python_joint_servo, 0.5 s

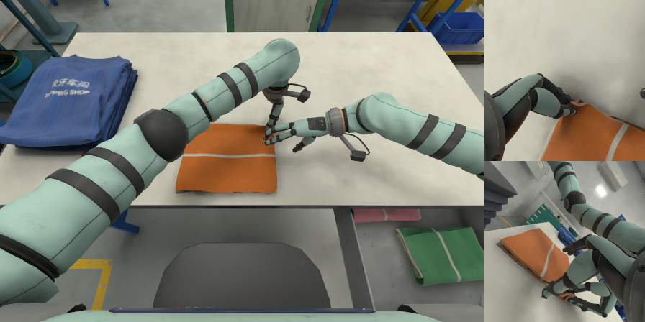R joints 48 66 -53 110 144 -45 -62, 424 -103 863, 0 50 -86, 0 86 50, 79, tips 12 -7 104, 18 82 106, 4 86 106. L joints 79 0 -45 50 87 -116 68, 514 -81 817, -52 24 -82, -74 34 58, 1, tips 13 -27 106, 20 -40 105, 6 -41 107. Torso joints 198. Base. Head 0 53. Camera 159 -2 1298, 45 0 -89, 0 -100 0
right.servo_j([0.840, 1.149, -0.919, 1.925, 2.519, -0.794, -1.089])
right.gripper.move(0.079)
right.move_thumb(0.012, -0.007, 0.104)
right.move_index(0.018, 0.082, 0.106)
right.move_middle(0.004, 0.086, 0.106)
left.servo_j([1.381, 0.002, -0.792, 0.870, 1.519, -2.025, 1.188])
left.gripper.move(0.001)
left.move_thumb(0.013, -0.027, 0.106)
left.move_index(0.020, -0.040, 0.105)
left.move_middle(0.006, -0.041, 0.107)
torso.move(0.198)
base.move(0.000, 0.000, 0.000)
head.move(0.002, 0.918)

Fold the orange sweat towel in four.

right.servo_j([0.852, 1.107, -0.938, 1.881, 2.503, -0.808, -1.091])
right.move_thumb(0.012, -0.008, 0.105)
right.move_index(0.018, 0.085, 0.105)
right.move_middle(0.004, 0.086, 0.105)
left.servo_j([1.365, 0.059, -0.780, 1.032, 1.570, -2.099, 1.220])
left.gripper.move(0.000)
left.move_thumb(0.014, -0.052, 0.097)
left.move_index(0.016, -0.031, 0.100)
left.move_middle(0.004, -0.033, 0.102)
